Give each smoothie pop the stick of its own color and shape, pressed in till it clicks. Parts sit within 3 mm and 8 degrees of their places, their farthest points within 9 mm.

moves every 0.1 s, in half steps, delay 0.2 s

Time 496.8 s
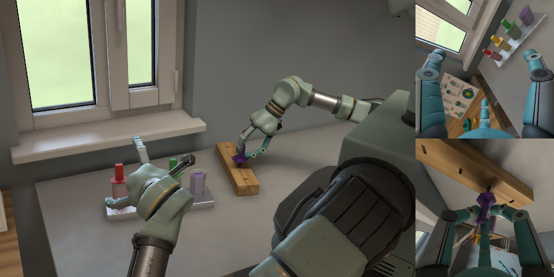C527 R537662545447584488523500403021t500483647i516510646m484509647e635622530 L472626441470538588589543512142t500582647i571459647m429459647e487641330

Ri496497500
Ri496497500
R500488497t500508496i492495495m510494495
R500470497t500524487i475485480m529484480
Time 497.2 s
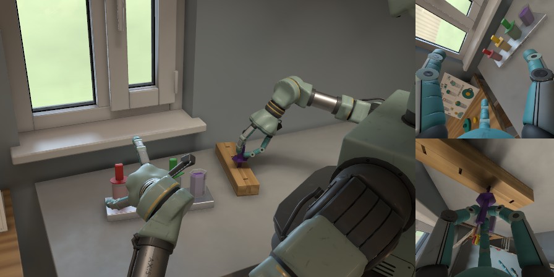C527 R537662545447584488523500403018t500482647i512507647m485509647e635622530 L472626441470538588589543512142t500582647i571459647m429459647e487641330

R502446499t500536475i463478462m540477462
R502420499t500538470i465476459m535476460
R494404490t500538470i466476460m532476463
R479392473500498500500t500537472i465477459m534476460
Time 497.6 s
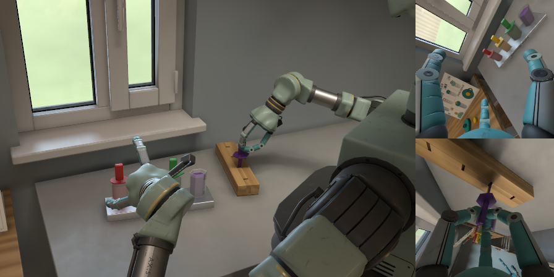C527 R537657546447584488523500403005t500485646i506506643m495507643e635621530 L472626441470538588589543512142t500582647i571459647m429459647e487641330

R457402450t500536472
R433420428500496500500
R415444410500496500500
R405462399500494500500
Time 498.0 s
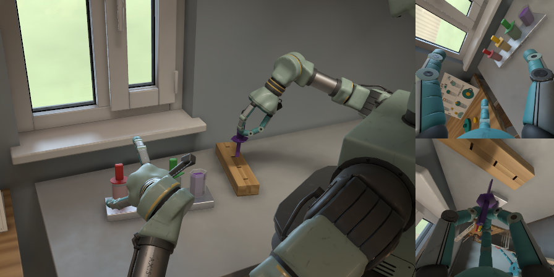C527 R533641541447584487524500403005t500485645i505506643m496507643e631614533 L472625441470538588589543512142t500582647i571459647m429459647e487641330

R400474393500494500500
R399480392500494500500
R408488400
R423496416498496501500
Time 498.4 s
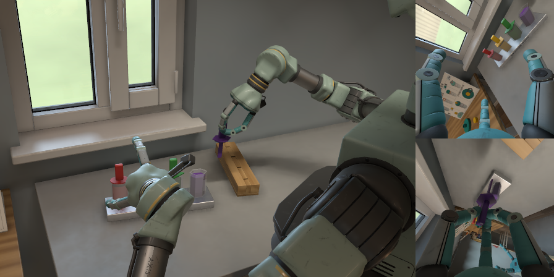C527 R518635525448584486527500404005t500485645i505506643m496507643e615614534 L472626441470538588589543512142t500582647i571459647m429459647e487641330

R446502441
R471504467
R490504485
hold
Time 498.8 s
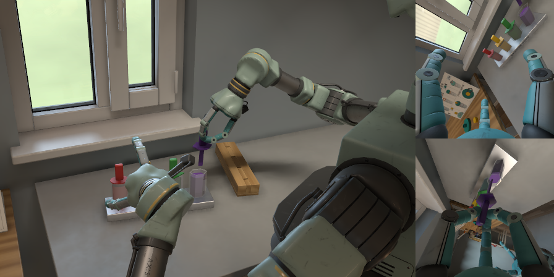C527 R504635511448584484529500404005t500485645i505506643m496507643e598615531 L472626441470538588589543512142t500582647i571459647m429459647e487641330

hold
hold
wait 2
R502512499499502498500
R500526500496506495500
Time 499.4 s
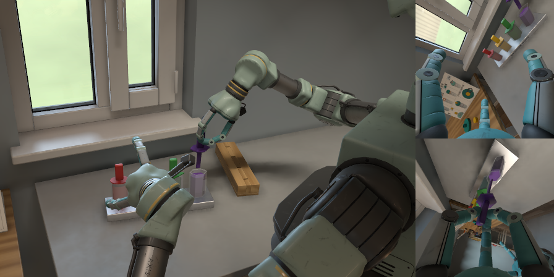C527 R504636511448584484529500404005t500485645i505506643m496507643e598616531 L472626441470538588589543512142t500582647i571459647m429459647e487641330

R499548498495508494500
R499560498495508494500
R502570499e503548482
R502570499e507548481
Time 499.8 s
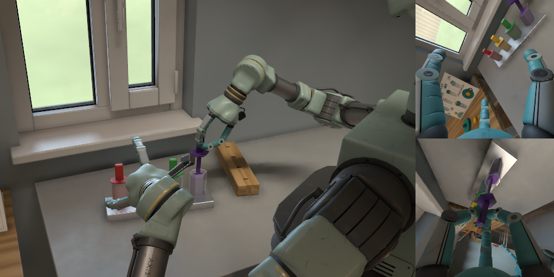C527 R504641511449585484526497403005t500485645i505506643m496507643e598618530 L472626441470538588589543512142t500582647i571459647m429459647e487641330

R502560499
R502546499
R502536499
R500532497
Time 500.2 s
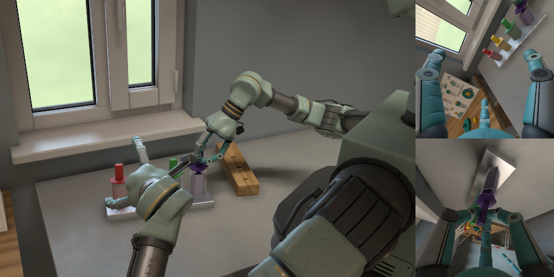C527 R503653511450585484524496403005t500485645i505506643m496507643e599626527 L472625441470538588589543512142t500582647i571459647m429459647e487641330

R500532497
R500536497
R502536499
hold
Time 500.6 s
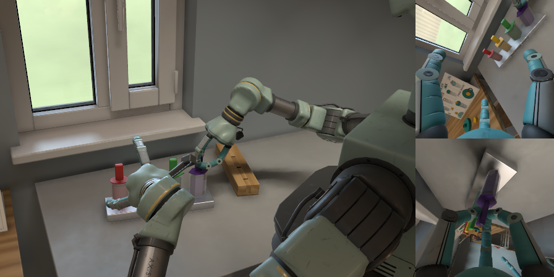C527 R503655511449584484525497403005t500486645i505507643m496507643e600627526 L473625441470537588589543512142t500582647i571459647m429459647e487641330

R500520497
R503508497
R503498497
R503492497
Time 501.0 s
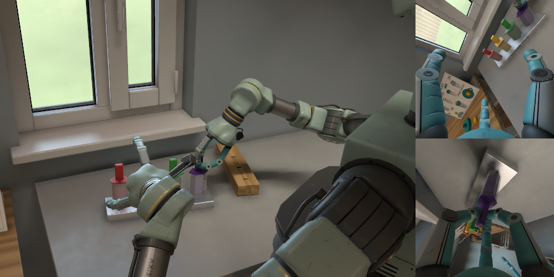C527 R503655511449584484525497403005t500486644i505507643m496508642e600628526 L472626441470537588589543512142t500582647i571459647m429459647e487641330

hold
R503492497
hold
R503492497
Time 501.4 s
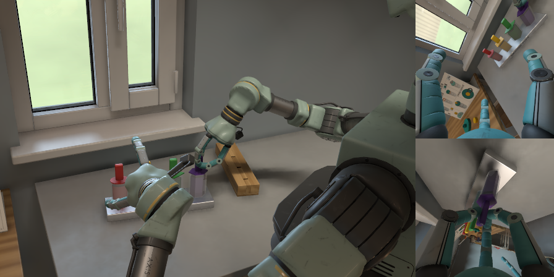C527 R503655511450585484524496403005t500486644i505507643m496508642e599627527 L472626441470538588589543512142t500582647i571459647m429459647e487641330

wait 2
R503494497t500520489i479485483m520485483
Rt500501500i499500500m501500500
R503496497t500499500i501501500m499501500
Rt500498499i502501499m498501499
Rt500498499i502501499m498501499
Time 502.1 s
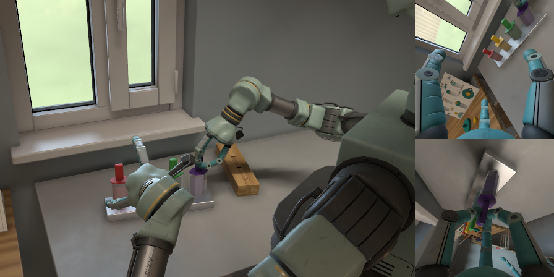C527 R503655511450585484524496403007t500485645i506507644m495508643e600627527 L472626441470538588589543512142t500582647i571459647m429459647e487641330

Rt500493500i509504501m490504501
Rt500489501i512505503m487504503
Rt500492501i511504503m487503503
Rt500498501i508502502
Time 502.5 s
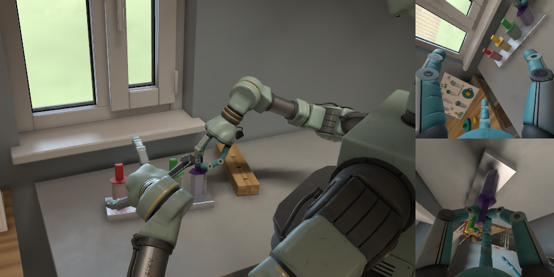C527 R503655511450585484524496403016t500480645i510509644m491510643e600627527 L472626441470538588589543512142t500582647i571459647m429459647e487641330

R503498500m495501501
Rt500501500
R504498502
Ri501500500
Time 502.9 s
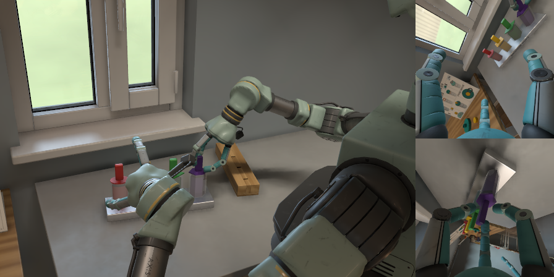C527 R504655511450585484525496403036t500474647i522513647m478513646e600627527 L472626441470538588589543512142t500582647i571459647m429459647e487641330

R503498500
hold
Rm499500500
hold
R502492499
R502480499
R502456499
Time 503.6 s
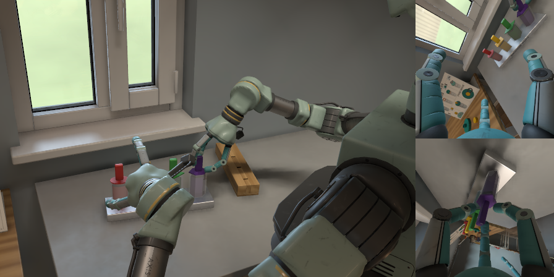C527 R504655511450585484524496403037t500474646i523513647m477513646e600627527 L472626441470538588589543512142t500582647i571459647m429459647e487641330

R503426497
R506406500
R513398502
R525400508
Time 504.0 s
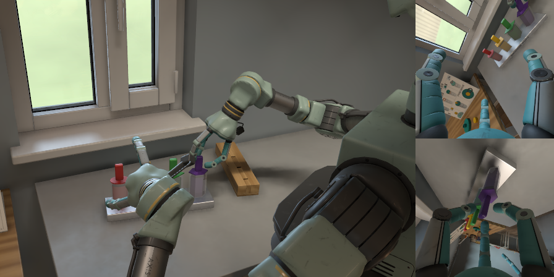C527 R504648511450585484524496403037t500474646i523513647m477513646e598621529 L472626441470538588589543512142t500582647i571459647m429459647e487641330

R539404511
R546416513
R542436512
R531458508
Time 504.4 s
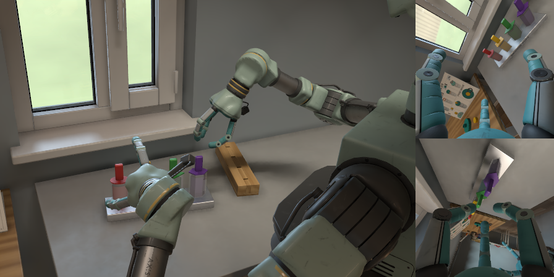C527 R507633512450585484524496403037t500474646i523513647m477513646e599614532 L472626441470538588589543512142t500582647i571459647m429459647e487641330

hold
hold
hold
hold
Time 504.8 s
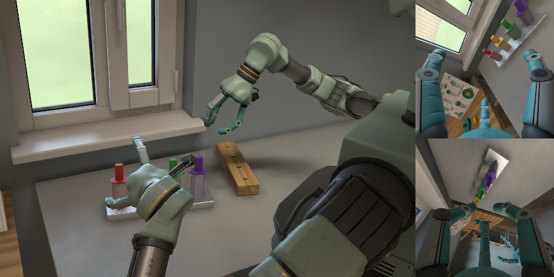C527 R512625514450585484524496403037t500474646i523513647m477513646e602609534 L472626441470538588589543512142t500582647i571459647m429459647e487641330

hold
hold
hold
hold
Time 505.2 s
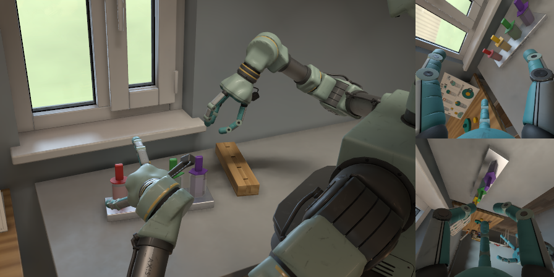C527 R512625514450585484524496403037t500474646i523513647m477513646e602609534 L472626441470538588589543512142t500582647i571459647m429459647e487641330

hold
hold
hold
hold
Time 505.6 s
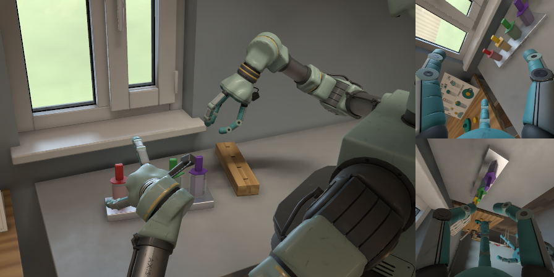C527 R512625514450585484524496403037t500474646i523513647m477513646e602609534 L472626441470538588589543512142t500582647i571459647m429459647e487641330

done
